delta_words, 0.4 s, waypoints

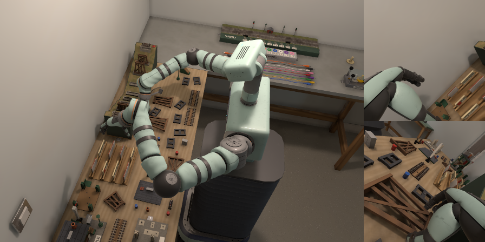R -95 1358 1146, 9 100 -1, -19 0 -98, 31, tips 13 9 105, 12 69 105, 5 37 54. L -192 1068 821, 0 100 0, 98 0 -18, 81, tips 13 10 103, 18 -89 104, 3 -90 105. Base. Camera 1394, 5 76 64, 100 -7 0

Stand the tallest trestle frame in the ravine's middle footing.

R right 11 up 94 away 54 tipaway 11 cw 9 tipleft 7 close 15t501528494i503473494m500500499 L right 1 up 1 tipaway 0 B500500500
